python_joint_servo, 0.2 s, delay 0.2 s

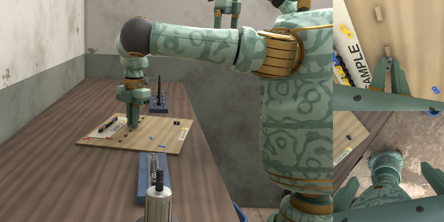R joints 142 33 -94 106 -93 120 -146, 394 -118 1171, 0 0 -100, 0 -100 0, 110. L joints 108 36 -112 91 121 -86 -12, 544 201 876, 0 0 -100, -100 0 0, 11. Torso joints 266. Camera -229 1091 1205, 57 -79 -23, -81 -59 5
right.servo_j([2.472, 0.570, -1.647, 1.856, -1.621, 2.100, -2.552])
right.gripper.move(0.110)
left.servo_j([1.888, 0.628, -1.954, 1.589, 2.111, -1.499, -0.206])
left.gripper.move(0.011)
torso.move(0.266)

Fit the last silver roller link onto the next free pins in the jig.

right.servo_j([2.472, 0.570, -1.647, 1.857, -1.621, 2.100, -2.552])
left.servo_j([1.910, 0.634, -1.951, 1.599, 2.133, -1.520, -0.198])
left.gripper.move(0.008)
